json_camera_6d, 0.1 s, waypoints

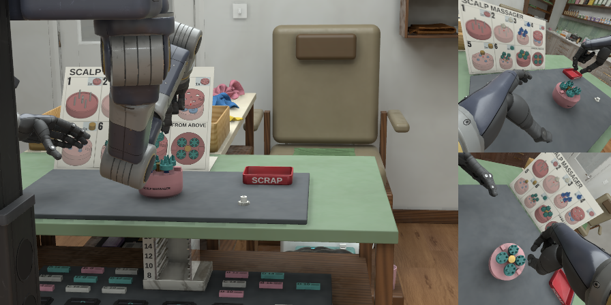R -148 -57 1751, 1 98 22, -34 -20 92, 0, tips 16 35 121, 17 58 122, 6 44 72, -10 40 65, -21 39 58. L -355 -12 1738, 80 60 -3, -27 31 -91, 96, tips 15 22 117, 21 -116 118, 4 -116 119, -13 -117 115, -28 -114 95. Base. Camera 485, -1 -98 -22
{"right": {"position": [-0.148, -0.057, 1.751], "rotation": [-0.939, 0.086, -0.332, -0.343, -0.202, 0.918], "gripper": 0.000, "thumb": [0.016, 0.035, 0.121], "index": [0.017, 0.058, 0.122], "middle": [0.006, 0.044, 0.072], "ring": [-0.010, 0.040, 0.065], "little": [-0.021, 0.039, 0.058]}, "left": {"position": [-0.355, -0.012, 1.738], "rotation": [0.544, -0.735, -0.405, -0.265, 0.308, -0.914], "gripper": 0.096, "thumb": [0.015, 0.022, 0.117], "index": [0.021, -0.116, 0.118], "middle": [0.004, -0.116, 0.119], "ring": [-0.013, -0.117, 0.115], "little": [-0.028, -0.114, 0.095]}, "base": [0.000, 0.000, 0.000]}

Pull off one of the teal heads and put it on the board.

{"right": {"position": [-0.142, -0.043, 1.753], "rotation": [-0.897, 0.107, -0.430, -0.443, -0.189, 0.876], "gripper": 0.017, "thumb": [0.015, 0.024, 0.124], "index": [0.015, 0.069, 0.125], "middle": [0.006, 0.044, 0.074], "ring": [-0.010, 0.040, 0.066], "little": [-0.021, 0.039, 0.060]}, "left": {"position": [-0.297, 0.001, 1.750], "rotation": [0.349, -0.830, -0.435, -0.275, 0.353, -0.894], "gripper": 0.096, "thumb": [0.015, 0.022, 0.118], "index": [0.021, -0.116, 0.118], "middle": [0.004, -0.116, 0.119], "ring": [-0.013, -0.118, 0.115], "little": [-0.028, -0.114, 0.095]}, "base": [0.000, 0.001, 0.000]}
